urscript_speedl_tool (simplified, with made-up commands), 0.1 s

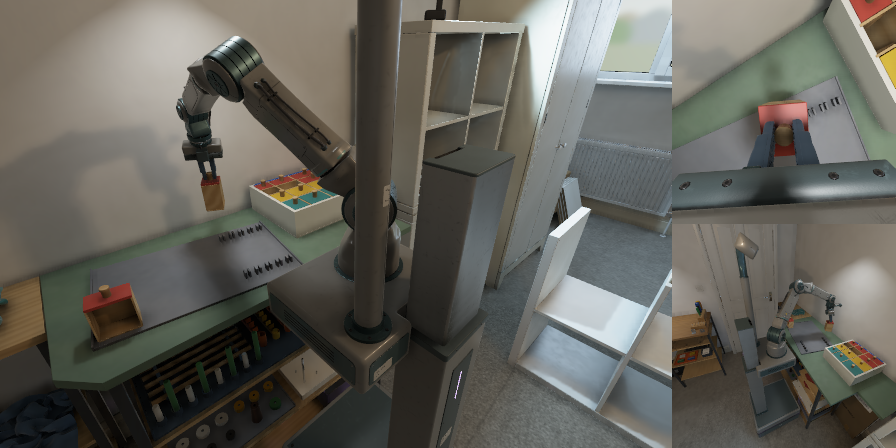R -422 375 1047, -6 97 25, 97 0 24, 19. Base. Camera 617, -1 48 88, 100 2 0

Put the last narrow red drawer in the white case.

speedl(in_tool([0.118, 0.127, 0.018, -0.27, -0.01, 1.06]), a=5)
rq_move(255)
set_base([0.000, 0.000, 0.00])
